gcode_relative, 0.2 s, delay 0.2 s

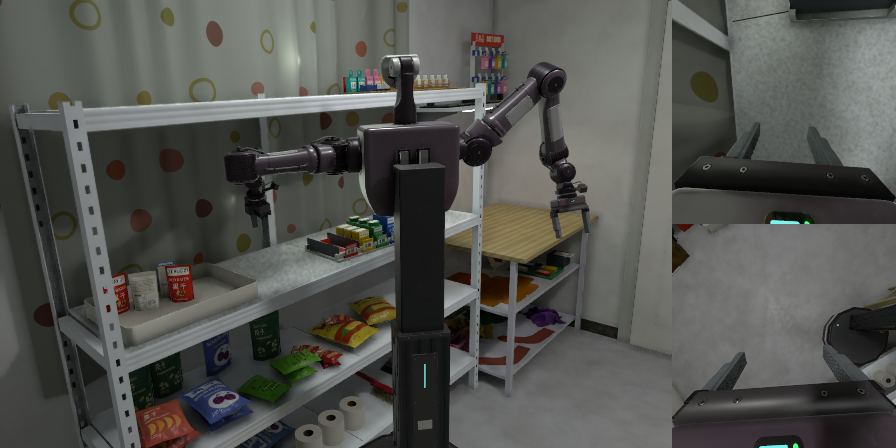R 72 -591 126, -29 -10 -95, -20 98 -4, 110. L 327 493 152, 27 -1 -96, -81 -54 -22, 67. Base. Camera -1504 364 633, 96 -8 -26, -10 -99 -5

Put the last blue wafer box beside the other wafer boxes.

T2 G91 G1 X-25.5 Y35.0 Z0.7 A-0.8 B-0.1 C8.5 S67.1
